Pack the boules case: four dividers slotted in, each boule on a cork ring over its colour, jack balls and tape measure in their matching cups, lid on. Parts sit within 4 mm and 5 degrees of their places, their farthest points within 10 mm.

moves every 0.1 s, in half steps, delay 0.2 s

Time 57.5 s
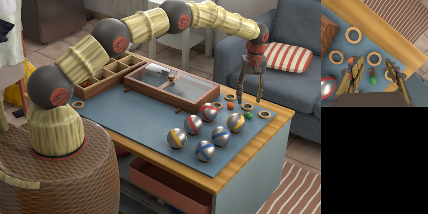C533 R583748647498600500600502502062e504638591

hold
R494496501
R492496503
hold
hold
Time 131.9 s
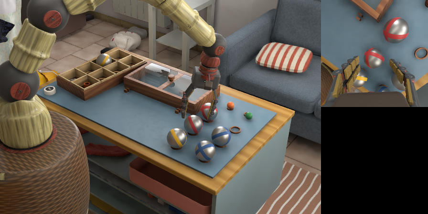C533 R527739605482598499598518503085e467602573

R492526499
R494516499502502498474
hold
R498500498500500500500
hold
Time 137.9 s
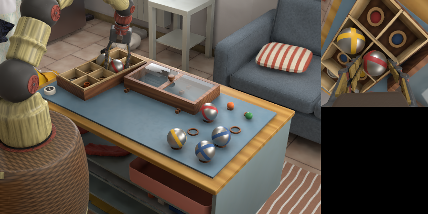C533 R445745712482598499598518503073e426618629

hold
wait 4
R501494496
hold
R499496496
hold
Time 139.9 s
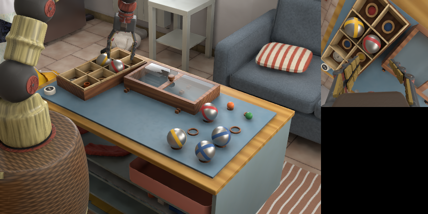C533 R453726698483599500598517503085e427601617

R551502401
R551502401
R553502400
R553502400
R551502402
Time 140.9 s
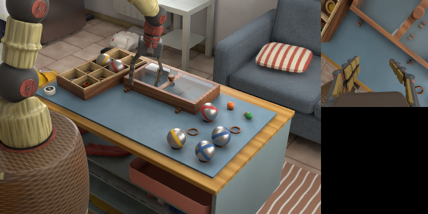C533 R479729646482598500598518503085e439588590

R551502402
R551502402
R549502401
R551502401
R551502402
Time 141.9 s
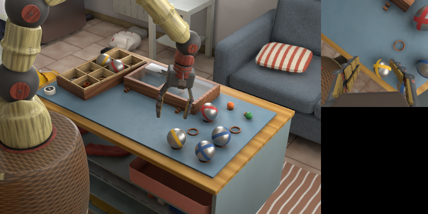C533 R505732596482598500598518503085e453587565

R508518485
hold
hold
hold
hold
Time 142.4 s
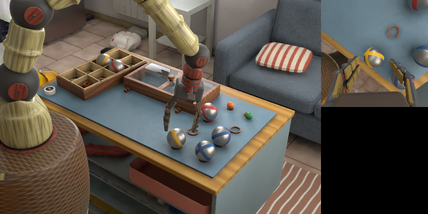C533 R512737584482598500598518503085e458590561

hold
R498498500
R496498503
hold
R496496501
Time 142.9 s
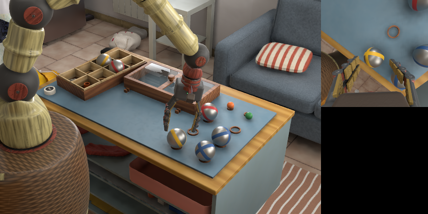C533 R512737584482598500598518503085e458590562

hold
hold
R494510499
R492524499
R490536500
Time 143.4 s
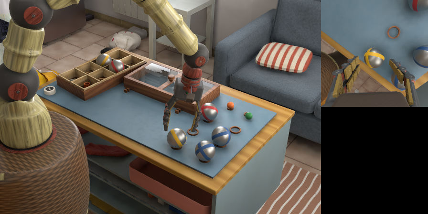C533 R511738584482598500598518503085e458590562

R490538500
R490532500
R492522499500502498474
R496510499
hold
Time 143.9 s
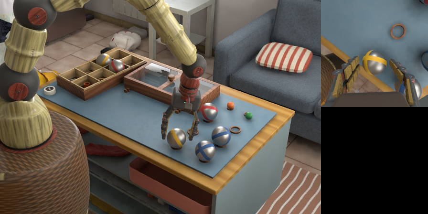C533 R509747584482598499598518503085e461595563

R498498498
hold
hold
hold
hold
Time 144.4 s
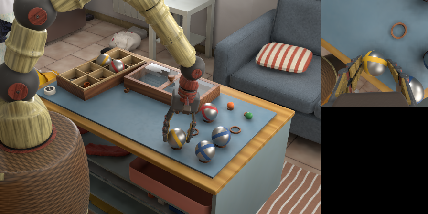C533 R509749584483598499598517502070e462596564

hold
R498478500
R494456503
R481440521
R463436545
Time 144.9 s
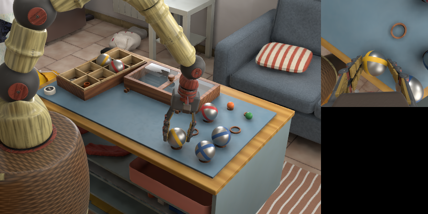C533 R509747584483599499598517502069e461596563

R449452569
R441474583
R435490586
R437490585
R435488586
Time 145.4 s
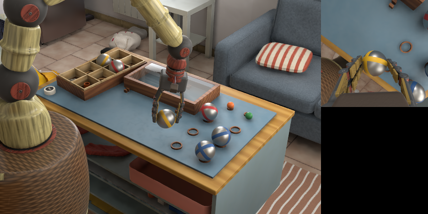C533 R498737600483599499599517502069e451588568

R435486586
R435486588
R435486588502500502500
R435488588
R435488588
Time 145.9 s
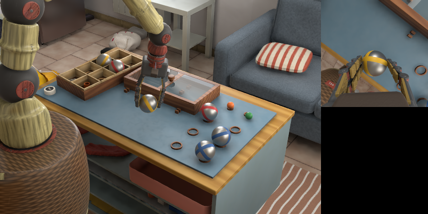C533 R481735623483599499599517502069e442586579

R437488585
R437488585
R437488585
R437486585
R437486585
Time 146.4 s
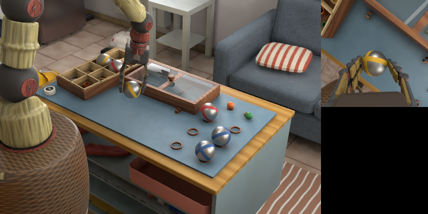C533 R466734644483599499599517502069e433587590

R437488587
R437488587
R439488585
R439486585
R439488585
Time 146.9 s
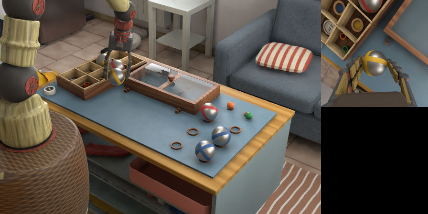C533 R448732670483599498599517502069e425590602

R439488585
R442490580
R457500560
R474510537
R488508514502500502500
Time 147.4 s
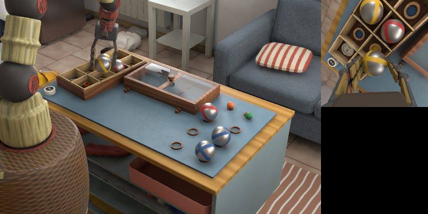C533 R432731692483599498599517502069e418596614

hold
hold
hold
hold
hold
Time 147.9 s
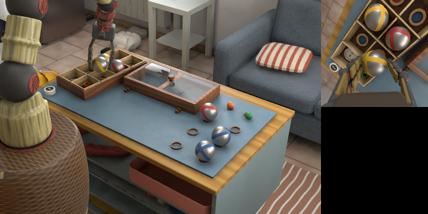C533 R429734696483599499598517502069e416599617

R502492498
hold
hold
hold
R501508496
R503526493
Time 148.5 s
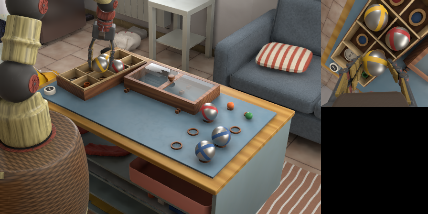C533 R429734696483599499598517502069e416599617

R501538494
R502536498
R500526498
R500516498502500500510
R499504496502500500506
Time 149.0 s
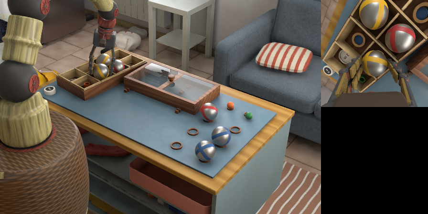C533 R430743695483598499598517502069e417604620

hold
hold
hold
hold
hold
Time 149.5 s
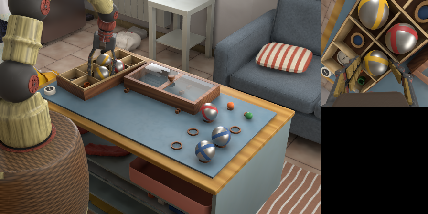C533 R429744695483599500598517502079e418605621

R499498496
hold
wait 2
R504478497
R508452497
R508420499
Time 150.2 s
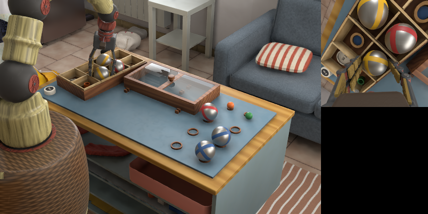C533 R430744695483599499599517502075e418605621

R510408488500500500510
R530428461
R554460432
R567486416
R573496413
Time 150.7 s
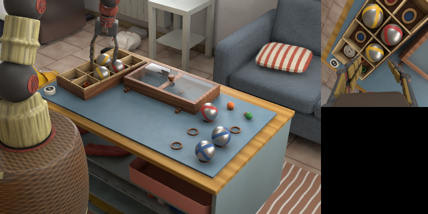C533 R435727690483599500599517502075e417595613

R571502411
R569500414
R569500412
R571500413
R571502413
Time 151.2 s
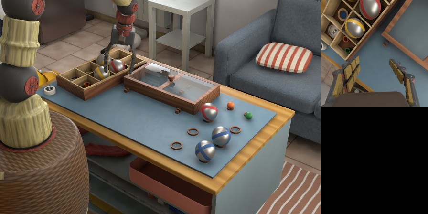C533 R453727668482598500598518502085e425588600

R571502413
R571500413
R571500411
R569500412
R569500414
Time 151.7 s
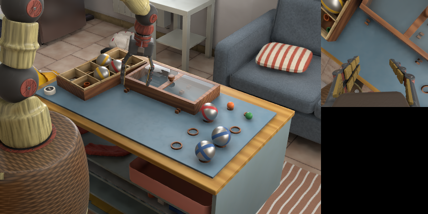C533 R472728645482598500598518502085e434586589

R569502414
R571502413
R571502413
R569502414
R569502414
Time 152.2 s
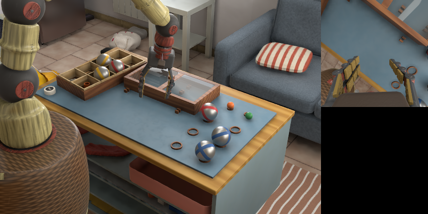C533 R490728622482598501598518502085e442585578

R569500414
R569500414
R569500414
R569500414
R569500416
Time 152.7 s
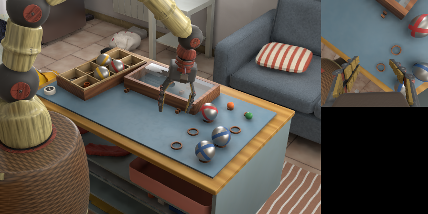C533 R509729599482598501598518502085e452587568

R567502416498500498500
R567502416
R565510416
R560518423
R544528444
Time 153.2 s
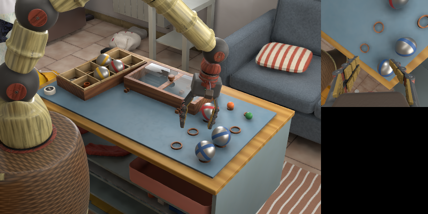C533 R527731576482598501598518502085e462592558

R525532469
R508522489
R500506498
hold
hold
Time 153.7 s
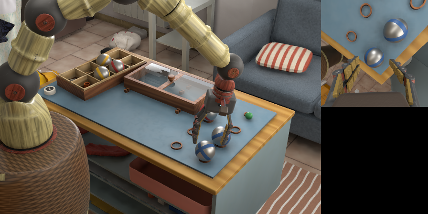C533 R536738566482598500598518502085e471599552

hold
hold
hold
R496496503
hold
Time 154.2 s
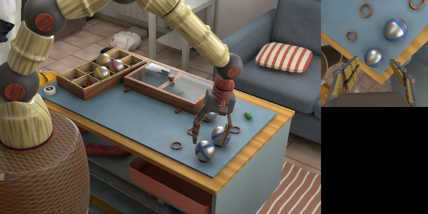C533 R536738566482598500598518502085e470599553

hold
hold
R494510499
R492524499
R488536500
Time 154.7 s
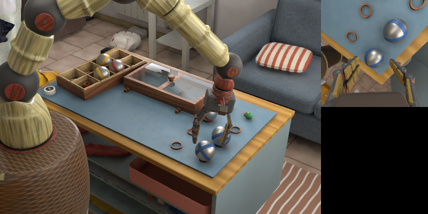C533 R536738566483598500598517502085e470599553

R490538500
R489534498
R492524499500500500474
R496510499
R496502499
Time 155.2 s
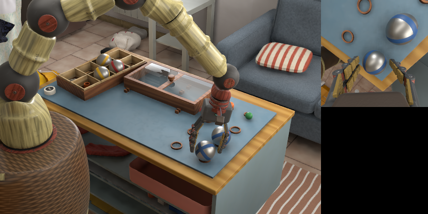C533 R534747566482598500598518502085e473603553

hold
hold
R498496500
hold
hold
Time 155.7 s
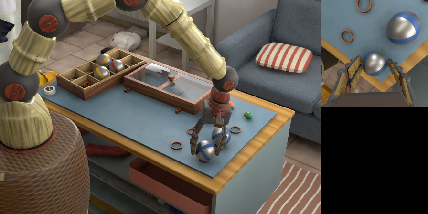C533 R533749566482598500598518502070e474604553

hold
R498476500
R495456505
R474444529
R448444555
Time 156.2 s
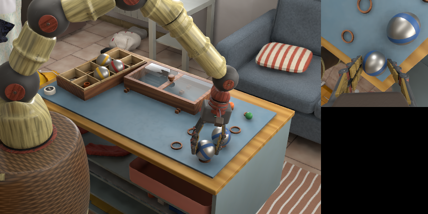C533 R533748566482598500598518502069e473604553

R431458574
R429472585
R427484585
R430484582
R428482583
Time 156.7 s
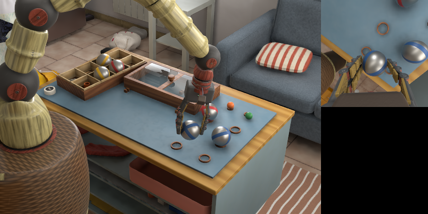C533 R519738583483599499598517502069e462594560

R426480583
R427480585
R427482585
R427482585
R426482583
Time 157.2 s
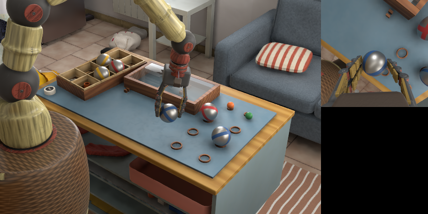C533 R500735606483599499598517502069e451589571

R427482585
R427482585
R427482585
R429482585
R429480585
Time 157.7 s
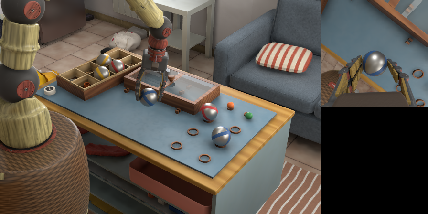C533 R481732628483599499599517502069e441586581

R428482583
R429482585
R429482585
R429480585
R431480584
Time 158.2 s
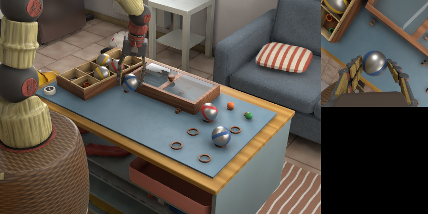C533 R462729651483599499599517502069e431586591

R430482582
R431482584
R431482584
R431480584
R430482582
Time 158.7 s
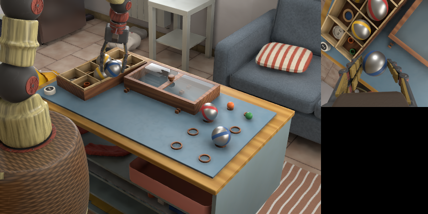C533 R443726674483599498599517502069e422588601

R428484583
R429488585
R431496584
R434512580
R441528571
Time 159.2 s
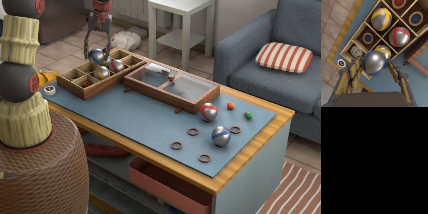C533 R426724695483599498599517502069e413594613

R461538547
R482538523
R497520505
hold
R503492495
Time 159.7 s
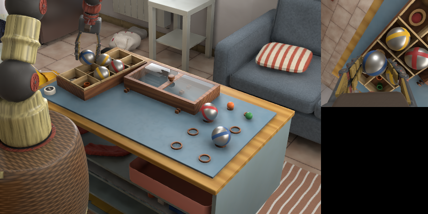C533 R413734711483599499598517502069e408605625

R501494496
hold
hold
hold
R503492495
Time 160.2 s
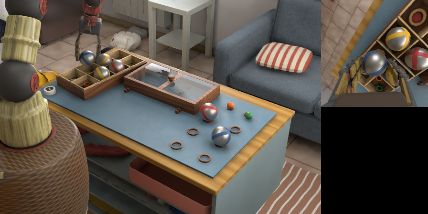C533 R413734711483599499598517502069e408605625

hold
hold
hold
R499508496
R499524494
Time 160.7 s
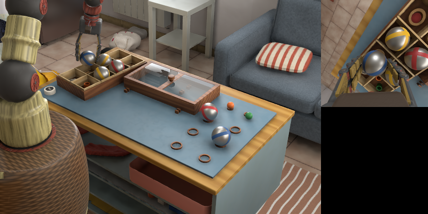C533 R414734711483599499598517502069e409605625

R501536492
R501534496
R502524498
R500516498500500500510
R500504498500500500506
